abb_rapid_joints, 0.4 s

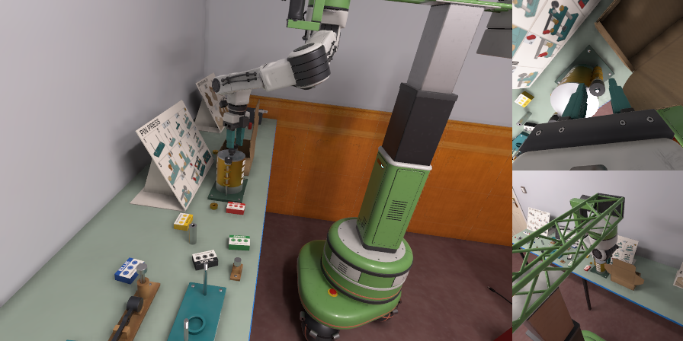R joints -85 84 116 124 -70 -73 170, 600 130 167, 0 0 -100, -54 -84 0, 41. Torso joints 536. Base. Camera 468 1190 586, 3 -90 -44, -99 -9 10
MoveAbsJ [-85.3,84.1,115.7,123.9,-70.0,-72.5,169.7], vmax, fine, tool0;
g_MoveTo 40.9;
Set_torso [535.9];
Set_base [0.0,0.0,0.0];

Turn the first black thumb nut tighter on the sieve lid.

MoveAbsJ [-87.3,83.5,105.1,126.6,-75.7,-81.9,153.9], vmax, fine, tool0;
g_MoveTo 80.9;
